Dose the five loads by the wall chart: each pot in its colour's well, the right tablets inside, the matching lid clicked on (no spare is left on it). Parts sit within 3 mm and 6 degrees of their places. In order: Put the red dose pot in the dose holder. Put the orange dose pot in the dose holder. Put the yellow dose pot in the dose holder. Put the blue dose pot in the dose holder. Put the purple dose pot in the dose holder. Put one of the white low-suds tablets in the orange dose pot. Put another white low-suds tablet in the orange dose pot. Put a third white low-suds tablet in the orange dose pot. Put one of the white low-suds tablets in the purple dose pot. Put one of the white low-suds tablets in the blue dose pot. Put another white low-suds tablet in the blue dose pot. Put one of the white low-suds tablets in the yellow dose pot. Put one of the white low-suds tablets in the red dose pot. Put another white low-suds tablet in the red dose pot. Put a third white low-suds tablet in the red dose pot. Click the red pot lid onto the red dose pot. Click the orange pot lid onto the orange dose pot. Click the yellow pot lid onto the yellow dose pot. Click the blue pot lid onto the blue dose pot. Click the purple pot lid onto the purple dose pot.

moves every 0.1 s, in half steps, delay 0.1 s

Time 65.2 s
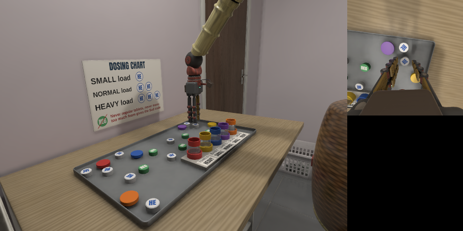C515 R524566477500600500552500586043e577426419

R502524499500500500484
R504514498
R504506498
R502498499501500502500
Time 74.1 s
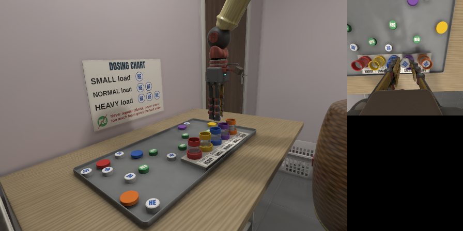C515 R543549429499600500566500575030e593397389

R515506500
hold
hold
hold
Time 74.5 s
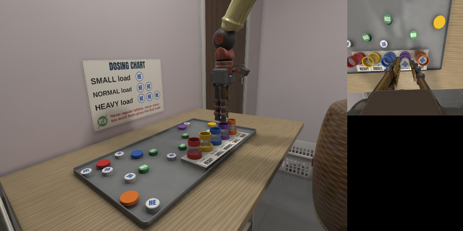C515 R547550429500600500566500575030e595397389

R506502498
R506510498
R506516498
R503514501500500500513
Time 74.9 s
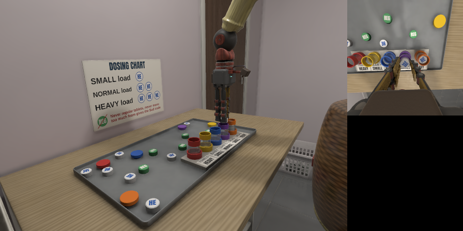C515 R547551429500600500566500575030e594397389

R504508500
R504502498
R504498498
hold
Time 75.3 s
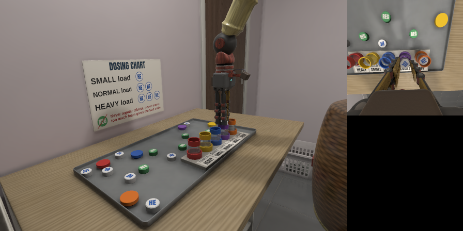C515 R547554429500600500566500575030e593398390

hold
hold
hold
hold
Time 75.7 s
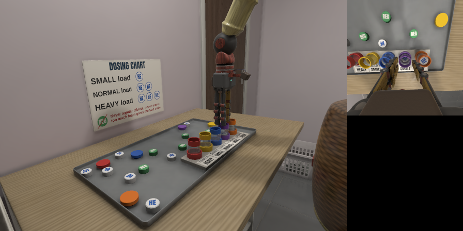C515 R547554429500600500566500575043e593398390

R492480497500502500500
R475466493500506500500
R444464487500512500500
R419480478500516500500
R405510476500518500500
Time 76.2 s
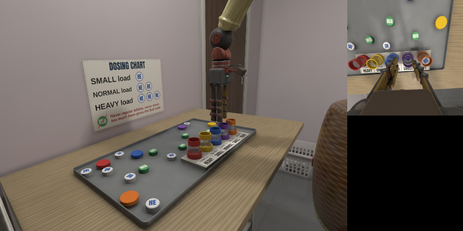C515 R542549428500600500569499572043e592397388

R412540477498518501500
R439560485499514503500
R466564493
R489550496
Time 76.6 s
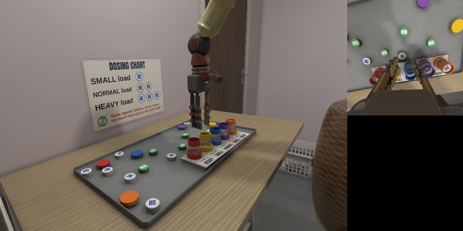C515 R524556423501600500577499564043e579405389

R501532497501502502500
R504514500
hold
hold
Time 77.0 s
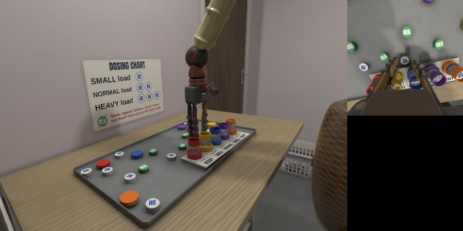C515 R522564423501600500578499562043e575410390

hold
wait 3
R501496502
hold
hold
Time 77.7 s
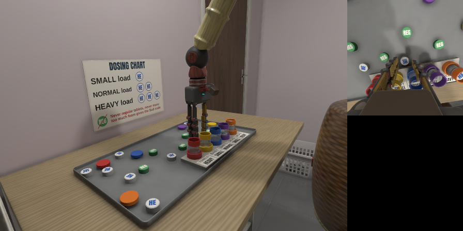C515 R522564423500600501578499562043e575410391

hold
R505510496
R506522493
R504528494
R502524499500500500484
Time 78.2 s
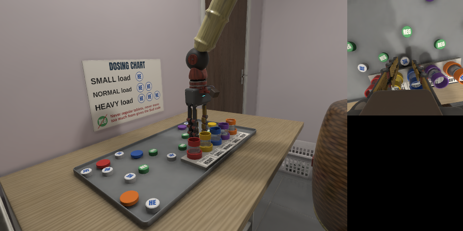C515 R522567422500600501578499562043e574412391

R504516498
R504506498
hold
R504498500
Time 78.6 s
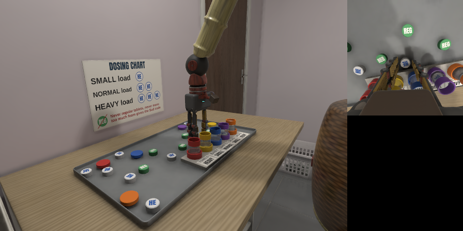C515 R522571422501600501578499562043e572414392

hold
hold
R502496499498500501494
hold
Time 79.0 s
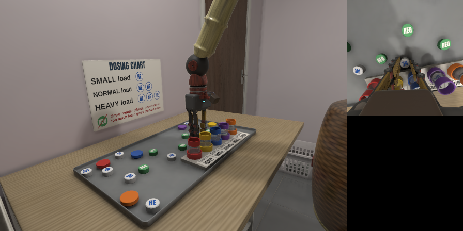C515 R522571422500600501578499562031e572414392

hold
R504476500
R504452500
R508422499501498502500
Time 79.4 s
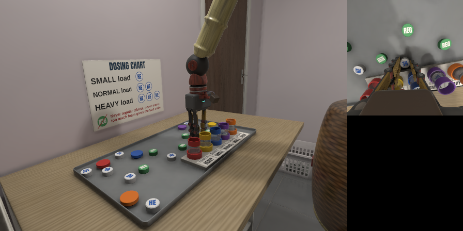C515 R522570422500600500578500562030e572414392

R517404495500494500500
R530400489500488500500
R546414485499484498500
R559454481499482498500
